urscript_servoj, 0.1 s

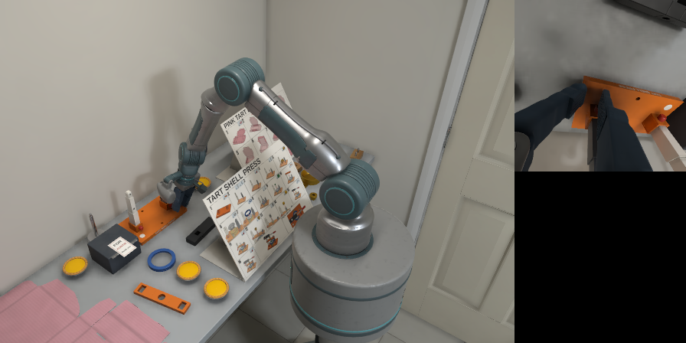R joints 17 53 99 39 15 -35, 638 -145 35, 30 8 -95, 30 94 18, 24. Torso joints 310. Base. Camera -7 939 1119, 24 -76 -60, -96 -30 0
servoj([0.3015, 0.9270, 1.7349, 0.6842, 0.2693, -0.6108])
rq_move(188)
set_torso([0.310])
set_base([0.000, 0.000, 0.0000])

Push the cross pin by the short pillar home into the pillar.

servoj([0.3033, 0.9202, 1.7449, 0.6955, 0.2648, -0.6233])
set_base([0.000, 0.000, -0.0001])
